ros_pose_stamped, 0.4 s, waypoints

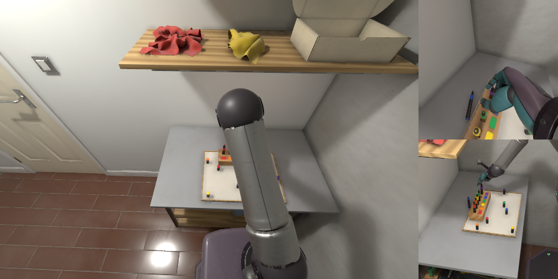R 616 -68 178, 56 2 -83, 7 -100 2, 14, tips 15 26 124, 15 68 126, 6 43 75, -10 40 66, -22 39 59. Base. Camera 20 157 868, 65 2 -76, 3 -100 0
pose: {position: {x: 0.6159, y: -0.0675, z: 0.1778}, orientation: {x: -0.956, y: -0.035, z: -0.293, w: 0.002}}
gripper: {position: 0.0143}
thumb: {thumb_x: 0.0148, thumb_y: 0.0262, thumb_z: 0.1243}
index: {index_x: 0.0150, index_y: 0.0676, index_z: 0.1258}
middle: {middle_x: 0.0062, middle_y: 0.0434, middle_z: 0.0746}
ring: {ring_x: -0.0097, ring_y: 0.0402, ring_z: 0.0658}
little: {little_x: -0.0215, little_y: 0.0393, little_z: 0.0593}
base: {forward: 0.0000, left: 0.0000, turn_left: 0.000}

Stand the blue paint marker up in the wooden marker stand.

pose: {position: {x: 0.6575, y: -0.0710, z: 0.1638}, orientation: {x: -0.936, y: -0.289, z: -0.186, w: 0.077}}
gripper: {position: 0.0145}
thumb: {thumb_x: 0.0149, thumb_y: 0.0261, thumb_z: 0.1243}
index: {index_x: 0.0149, index_y: 0.0679, index_z: 0.1258}
middle: {middle_x: 0.0061, middle_y: 0.0433, middle_z: 0.0746}
ring: {ring_x: -0.0098, ring_y: 0.0403, ring_z: 0.0654}
little: {little_x: -0.0212, little_y: 0.0394, little_z: 0.0591}
base: {forward: -0.0001, left: 0.0000, turn_left: 0.000}
